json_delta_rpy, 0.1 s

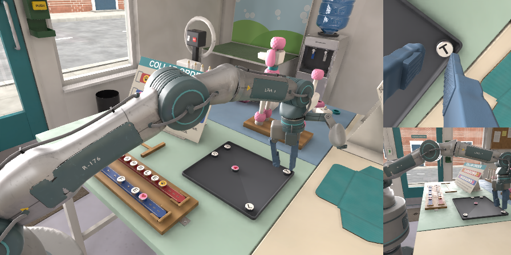R 759 -262 870, 6 -15 -99, 35 -92 16, 28. Base. Camera 44 -446 1370, 66 56 -50, 66 -75 4

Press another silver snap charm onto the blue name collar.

{"arm": {"position": {"x": 1.8, "y": -1.6, "z": -3.5}, "rotation": {"roll": -0.1, "pitch": -0.1, "yaw": -4.1}}}
